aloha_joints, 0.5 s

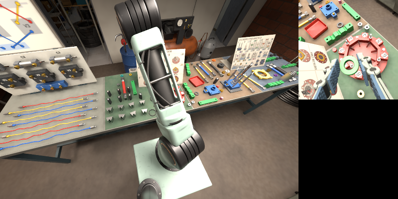R joints -18 39 -18 85 -27 78 -56, 517 -120 245, -25 -62 -74, -93 37 0, 39. Torso joints 436. Base. Camera -10 116 702, 56 -15 -82, -26 -97 0
[-0.307, 0.683, -0.316, 1.483, -0.475, 1.355, -0.973, 0.28, 0.436, 0.000, 0.000, 0.000]

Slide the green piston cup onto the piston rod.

[-0.306, 0.683, -0.316, 1.483, -0.475, 1.354, -0.974, 0.22, 0.436, 0.000, -0.047, 0.000]
